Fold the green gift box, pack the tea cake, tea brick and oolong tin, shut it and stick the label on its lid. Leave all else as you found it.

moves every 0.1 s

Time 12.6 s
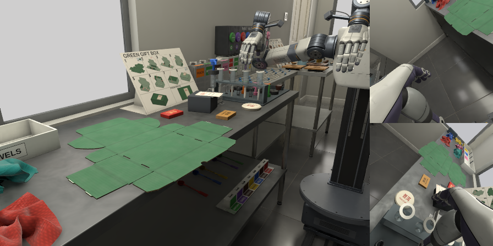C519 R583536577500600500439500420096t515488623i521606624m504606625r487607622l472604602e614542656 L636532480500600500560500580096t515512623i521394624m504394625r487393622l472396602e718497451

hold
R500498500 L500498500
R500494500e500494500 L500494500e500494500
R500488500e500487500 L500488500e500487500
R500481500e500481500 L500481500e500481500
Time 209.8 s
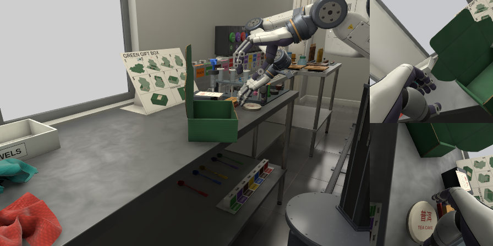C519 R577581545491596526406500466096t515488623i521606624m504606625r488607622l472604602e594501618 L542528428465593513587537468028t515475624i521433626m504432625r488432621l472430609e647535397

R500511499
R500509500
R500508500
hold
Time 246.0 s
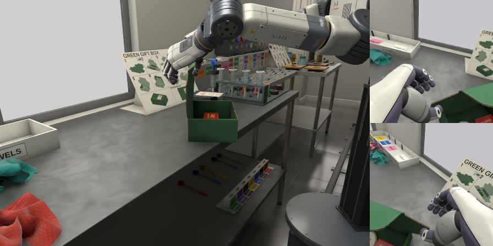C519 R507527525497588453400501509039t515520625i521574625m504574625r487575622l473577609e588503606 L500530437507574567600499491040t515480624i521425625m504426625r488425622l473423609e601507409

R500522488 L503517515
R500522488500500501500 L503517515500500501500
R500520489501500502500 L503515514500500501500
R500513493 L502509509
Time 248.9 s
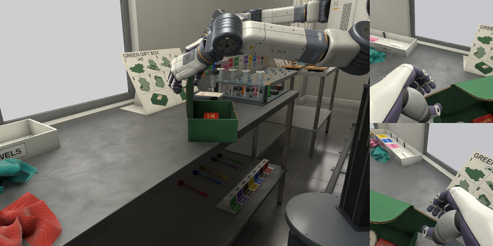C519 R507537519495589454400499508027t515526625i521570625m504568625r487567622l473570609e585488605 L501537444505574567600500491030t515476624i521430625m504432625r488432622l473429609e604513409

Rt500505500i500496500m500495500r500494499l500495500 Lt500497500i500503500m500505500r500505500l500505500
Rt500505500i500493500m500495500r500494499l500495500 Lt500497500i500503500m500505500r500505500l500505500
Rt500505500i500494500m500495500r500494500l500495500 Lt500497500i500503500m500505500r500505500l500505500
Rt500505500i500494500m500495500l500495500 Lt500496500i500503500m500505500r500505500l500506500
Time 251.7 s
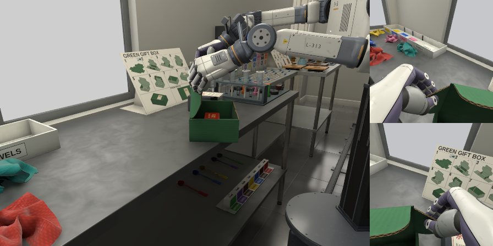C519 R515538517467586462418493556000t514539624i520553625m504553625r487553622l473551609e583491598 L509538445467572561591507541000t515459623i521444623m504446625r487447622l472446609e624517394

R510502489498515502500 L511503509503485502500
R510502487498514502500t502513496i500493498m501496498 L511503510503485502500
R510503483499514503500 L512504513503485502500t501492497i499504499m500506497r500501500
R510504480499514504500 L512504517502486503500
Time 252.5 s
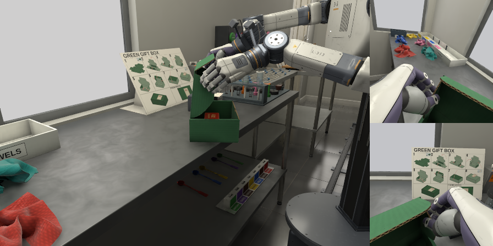C519 R521539508444579476446487583000t519541624i520559627m505550623r488549621l473551609e580497578 L517539453437562547567513573001t519459623i520439625m504446625r488449621l472446609e630533402

R517513492500502510500 L517514507502498510500t498490496i501508498m500504499
R518516494500499508500 L517516505501501507500e523511499
R517518495501497506500e504518498 L516518504501503505500
R516520495501496504500t494509496i500486495e506524499 L514520503501504505500
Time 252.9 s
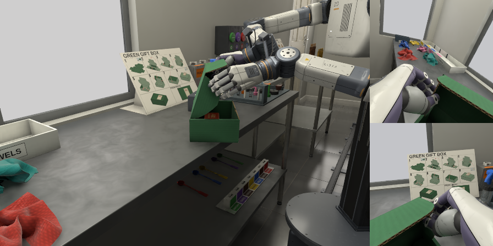C519 R528543507432570478451479585000t519541624i520560627m505551623r488548621l473551609e581501576 L524543453428553545563521575002t519458623i521436626m503445626r488449621l472446609e640538402

R515522496501496504500e508528501 L513522502501504505500
R513523496501496504500e510531501 L512523502501503504500
R512524496502497504500e511531501 L511523502500503504500
R511525496502497504500e512530500 L509524502500503505500t498492497m501506497
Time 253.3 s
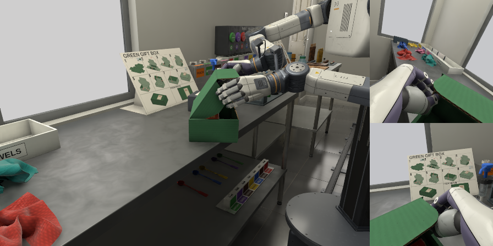C519 R534549507428565477451474583000t518540624i521560627m505551623r488548621l473551609e585513577 L530550452425547547563526573002t518458623i521436626m503445626r488449621l472446609e650542403

R509526497502497504500t494510496e513529501 L508525502500503505500
R507525497502497504500e513526501 L506524502500503504500
R504518497e509517500 L503517502500502502500
hold
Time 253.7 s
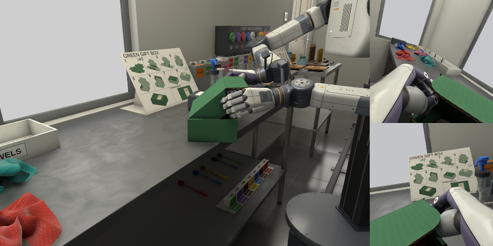C519 R537557507423560477452469582000t517540624i521560627m505551623r488548621l473551609e589523577 L533557452423541549562531572003t518459623i521435626m504446625r488449621l472446609e658548408

hold
hold
hold
Re495491498
Re491482495
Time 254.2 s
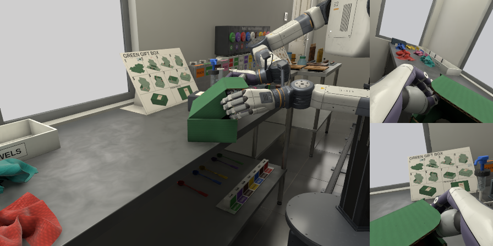C519 R537557507423560477452469582000t517540624i521560627m505551623r488548621l473551609e589522577 L533557452423541549562531572003t518459623i521435626m504446625r488449621l472446609e658548408

Re488476493
Re491481494
L499503503t500491497
hold
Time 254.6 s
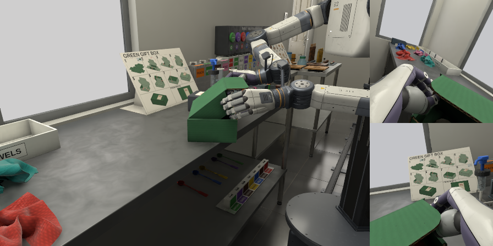C519 R537557507423560477452469582000t517540624i521560627m505551623r488548621l473551609e586515575 L533557452423541549562531572003t518459623i521435626m504446625r488449621l472446609e658548408

Rt495509497
hold
hold
Rt497505498i500492498 Lt500495498i500507498m500502499
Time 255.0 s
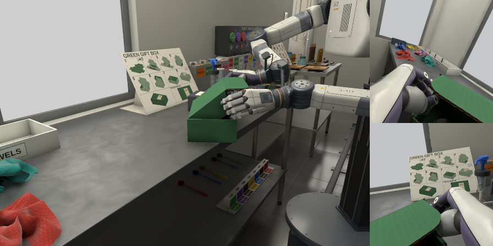C519 R537557507423560477452469582001t517540624i521560627m505551623r488548621l473551609e586515575 L533557452423541549562531572003t519459624i521435626m504446625r488449621l472446609e658548408

Rt500501500i500499500 Lt500499500i500501500m500501500
Rt500498500i500502500m500502500r500502500l500502500 Lt500502500i500498500m500498500r500498500l500498500
Rt500496499i500503499m500504500r500505500l500504500 Lt499504500i500496500m500496500r500495500l500495500
Rt499490500i500508500m500510501r500515500l499510500 Lt498510500i500494499m500488500r500492500l500488500
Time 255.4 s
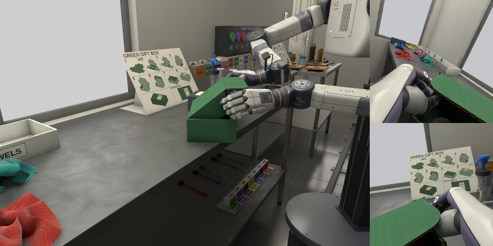C519 R537557506424560477451470582005t517538624i521564627m505553623r488551621l473553609e586515575 L533557453424541549563530572008t519460624i521431626m504444626r488447621l472444609e658548408

Rt499490500i500504498m500510501l500511500 Lt497510501i500497499m500491500r500492500l500490500
Rt499493500i500500497m500508501r500510501l500508500 Li500499499m501492500r500491501l500493500
Rt499498500i500497497l500507500 Li500502499m500498499
R504497501i500496498 L503499497t499502500i500503499m500500499
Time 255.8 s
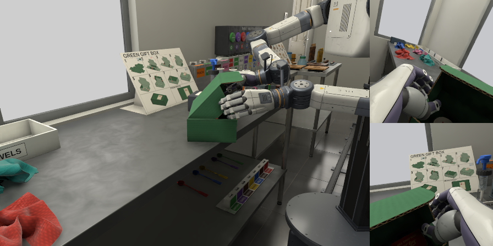C519 R537558506424561477450470581022t516529624i521569625m505564625r488564622l473564609e586515575 L533558453424542550563530572025t516470625i521426625m504434625r488436622l472433610e658548408

R511491503i500495499e503506508 L511495492t499501500i500504499m500502500
R517487507i500495500m499500501e505509514 L517491486i500504500r500499500
R519487512e507512518 L518490481
R517488516e507511521 L514491479i500503501
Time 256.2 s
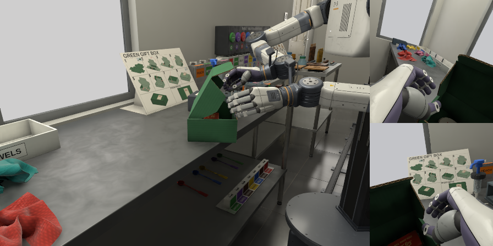C519 R543553509425562476450470581020t515529624i521564624m504564625r488565622l473567609e587518579 L538555448424542549563530572023t515471625i521431625m504435625r488435622l472433610e663543403

R513490520i500501501e508512523 L510493477i500505500
R507493519502497498500e509510527 L513494483497502499500i500504500
R497495515506490493500e508503532 L522495498491505496500
R490496511509484488500e503490534 L530495512485508493500
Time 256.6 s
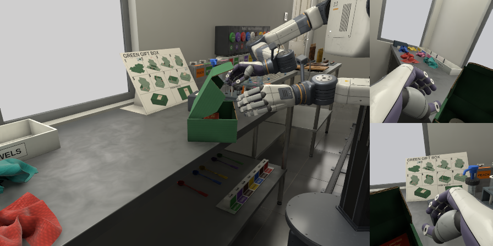C519 R546550516429566474444469577020t515529624i521565625m504564626r488565622l473567609e590521590 L545552442426546549566532568021t515471625i521435625m504436625r488435622l472433610e668535395

R487496509510482486500e499480534 L533495519483510491500
R486497508510481486500e497474530 L533496520483510491500
R485497508510481486500e498472527 L532495520483510491500
R485497508511481486500e498471523 L529494521482510491500
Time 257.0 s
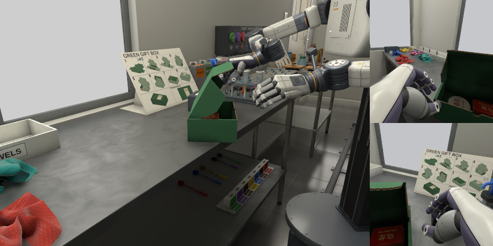C519 R541550519451582469421473555020t515529624i521565625m504564626r488565622l473567609e590512602 L559551449440566545578537550021t515471625i521435625m504436625r488435622l472433610e667517384

R486497508511482486500 L523492525482510491500
R486498508511482486500 L515491528483510492500
R485498507510481486500 L506488532483510492500
R484498507510481486500 L500486535483510491500
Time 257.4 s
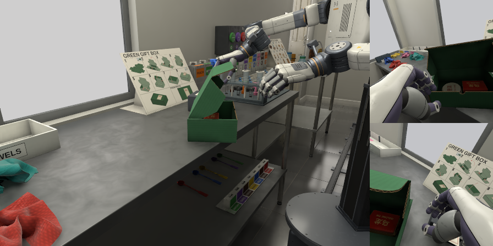C519 R536549522476593474406483528020t515529624i521565625m504564626r488565622l473567609e589502609 L566548460454582534588537529021t515471625i521435625m504436625r488435622l472433610e658514383

R485499506510481486500 L497485538483510491500
R484500505510481487500e495477499 L496485539483511491500
R483501504510480488500 L496485540482511491500
R481503503509479488500 L496485540482511491500
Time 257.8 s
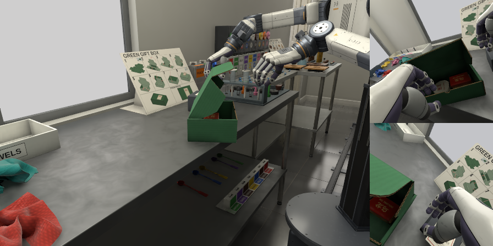C519 R530549524499599484400499500020t515529624i521565625m504564626r488565622l473567609e587493609 L565542475469593518595530508021t515471625i521435625m504436625r488435622l472433610e637528395

R480506502508478489500 L496485539482510491500
R477509499506477492500 L496488531486508493500
R473514495502476496500 L498493517492505496500
R469518490499475499500 L500498504
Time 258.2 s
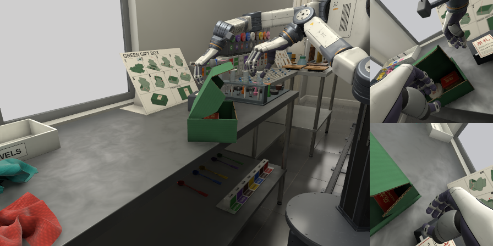C519 R521553525515599495406512470020t515529624i521565625m504564626r488565622l473567609e585492603 L564538487480598502598520492021t515471625i521435625m504436625r488435622l472433610e617532411

R467522486496475502500
R466524485494476503500
R467524487493478503500
R471521489494481503500
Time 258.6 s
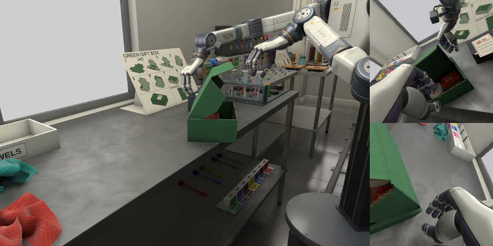C519 R508562519515599492421507440020t515529624i521565625m504564626r488565622l473567609e583501589 L565538487480598502598520492021t515471625i521435625m504436625r488435622l472433610e617532411

R482515492496488503500
hold
R499501500500499501500
hold
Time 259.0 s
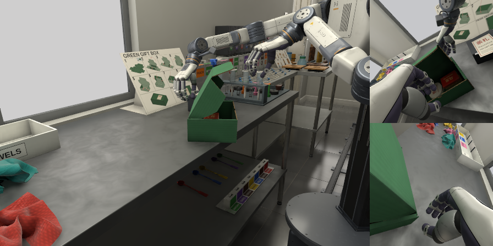C519 R503565517513599490427503431020t515529624i521565625m504564626r488565622l473567609e582505580 L565538487480598502598520492021t515471625i521435625m504436625r488435622l472433610e617532411

R500500501
R501502500t500489500i500511500m500511500r500510500l500511500 L495493499499500497500t500511500i500489500m500489500r500490500l501489500e490493502
R503504499t500481500i500518500m501514500r500514500l500516500 L485479496498501489500t500518500i500482500m500486500r500487500l501483500e475483509
R504507499500501500500m501515500 L477466495498501482500m500485500r500489500l500485499e462470513
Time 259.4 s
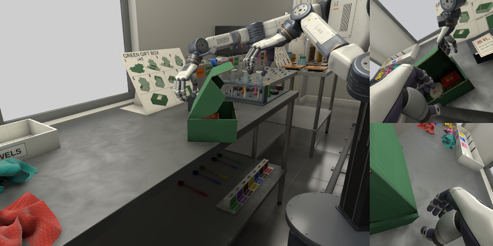C519 R504566516513599490428503431039t515520624i521575626m504573626r488573622l472577610e582505581 L563534486486599501599514491040t515481625i521425625m504426625r488426622l473423610e612529412

R503508500m500510500r500510500 L473462496498502480500m500491500r500490500l500492499e460459509
R504509499500501500500l500504500 L470467499498502483500m500495500e464453506
R504508498500501500500 L465480503499502489500e473458506
R505507497 L460492508500501495500e480470509
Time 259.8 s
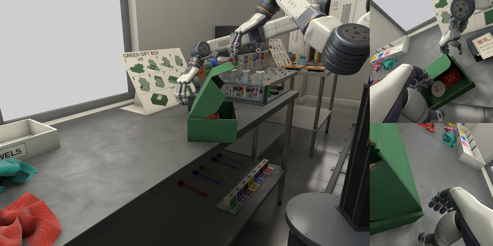C519 R505569516513599490426503432057t515510624i521583625m504583626r488583622l472585609e583507582 L551522486509600499599491488057t515489625i521417625m504417625r488417622l472415609e598512415

R505506497500501500500 L457499510e484483514
R506505496 L456503512e485491519
R506504495500501500500 L456504513
R506502494 L460508512
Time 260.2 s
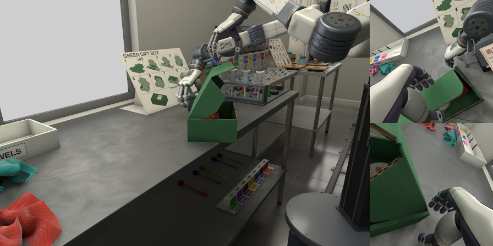C519 R507571514513599490426503433057t515510624i521583625m504583626r488583622l473585609e584508583 L534522490511599499599489488057t515489625i521417625m504417625r488416622l472415609e591506423

R506501494 L467516509
R506500493 L478520506
R506500493 L490516503
R505499494e499496501 L502513501
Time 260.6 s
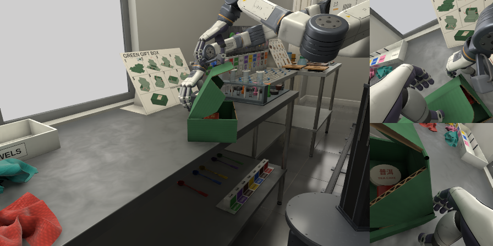C519 R510572512513599490426503433057t515510624i521583625m504583626r488583622l473585609e584508584 L524528493511599499599489488057t515489625i521417625m504417625r488416622l472415609e589507428

L512515498
L518518498
L519520498
L517520498500500502500
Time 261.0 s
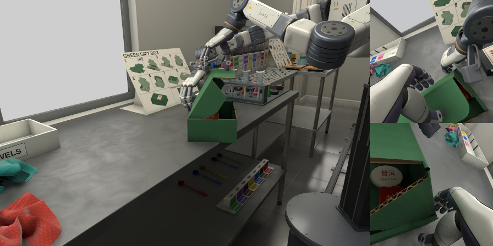C519 R510571511513599490425503433058t515510624i521583625m504583626r488583622l473585609e583507584 L530534492510599499599490488057t515489625i521417625m504417625r488416622l472415609e593512424

L515519498501500506500t499501500
L511518498501500509500e517519488
L506516499501500511500e516519490
L502515499501499510500
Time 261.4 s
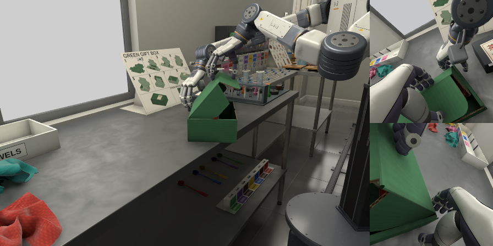C519 R511571511513599490425503433058t515510624i521583625m504583626r488583622l473585609e583507584 L534541492499600500599501488060t515491625i521417625m504417625r488416622l472415609e599519420

R500501500 L498514500501500507500
L495513500t500496500i500502500m500501500r500506500l500506500
L492513501500500499500t501491500i500504500m500502500
L490512501499500496500
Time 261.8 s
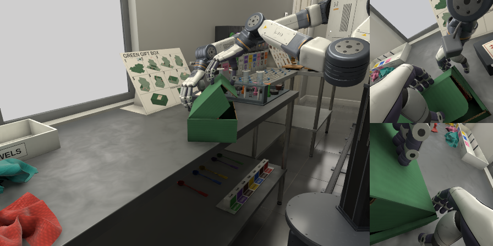C519 R511571511513599490425503433058t515510624i521583625m504583626r488583622l473585609e583507584 L533546492494600501599506488060t515492625i521418625m504417625r488421622l472420609e601522419

Ri500499500 L488512501499500495500r500501500
L489510501500500495500
Lr500501500
hold
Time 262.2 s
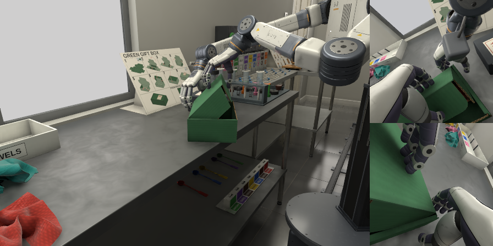C519 R511572511513599490425503433058t515510624i521584625m504583626r488583622l473585609e583507584 L530549492499600501599501488058t515492625i521420625m504418625r488422622l472421609e599522422

Ri500498500 Lt500493500i500501500
Lt500494500i500500501
Lt500496500i500499500
hold
R499501500
Lt500494500i500501500
R499501500i501498500 Lt500493500
Li500502500
Lt500494500
Li500501500
